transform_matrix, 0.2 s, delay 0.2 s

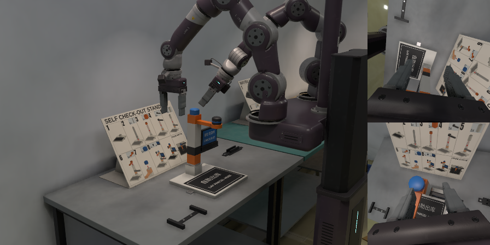R 413 64 322, 54 29 -79, 43 -90 -3, 57. L 398 271 324, 0 1 -100, 99 13 0, 67. Base. Camera -547 1308 676, 63 -73 -27, -76 -65 -1
right matrix: 0.722 0.434 0.538 0.413 0.328 -0.900 0.286 0.064 0.609 -0.030 -0.793 0.322; gripper: 0.057
left matrix: -0.130 0.992 -0.002 0.398 0.992 0.130 0.005 0.271 0.006 -0.002 -1.000 0.324; gripper: 0.067
base: 0.000 0.000 0.000

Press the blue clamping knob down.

right matrix: 0.800 0.142 0.583 0.411 0.107 -0.990 0.095 0.088 0.590 -0.014 -0.807 0.327; gripper: 0.071
left matrix: -0.130 0.992 -0.002 0.398 0.992 0.130 0.005 0.271 0.005 -0.002 -1.000 0.324
